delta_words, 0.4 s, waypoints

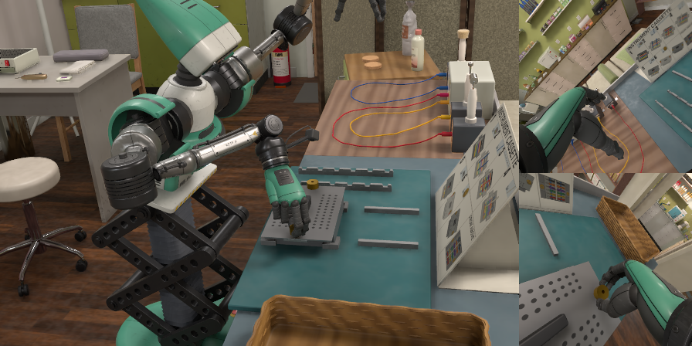R 23 692 1173, 0 100 1, 32 1 -95, 22, tips 14 27 125, 24 65 125, 6 64 125, -10 43 55, -22 42 51. L 238 356 1681, 0 100 0, -93 0 38, 96, tips 15 12 123, 21 -106 124, 4 -106 125, -13 -107 122, -28 -104 102. Base. Camera 765, -3 43 90, 100 8 0

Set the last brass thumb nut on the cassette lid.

R right 0 ccw 17 open 6t500498500i500504500m500504500r500500500l500500500 L right 0 B500500500
